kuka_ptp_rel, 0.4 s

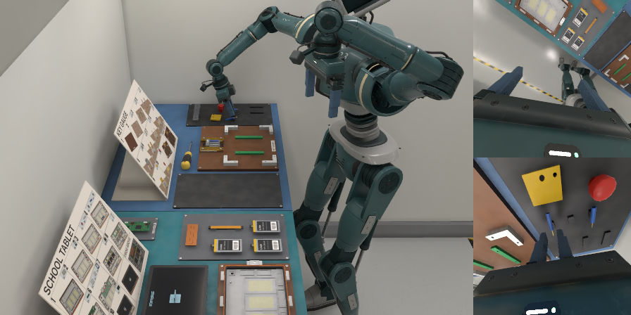R joints 61 85 -97 86 99 -72 23, 270 -519 45, -30 14 -94, -43 -90 0, 20. L joints 160 61 -126 93 -58 115 -151, 359 379 521, 0 0 -100, 0 -100 0, 110. Torso joints 472. Base. Camera 960 1428 1109, -29 -80 -53, -94 34 0

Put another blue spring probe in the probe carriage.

R: PTP_REL {A1 -1.89, A2 -0.98, A3 -0.89, A4 -0.60, A5 0.30, A6 2.88, A7 0.37}
L: PTP_REL {A1 0.03, A2 0.06, A3 0.00, A4 0.03, A5 -0.02, A6 0.02, A7 -0.01}
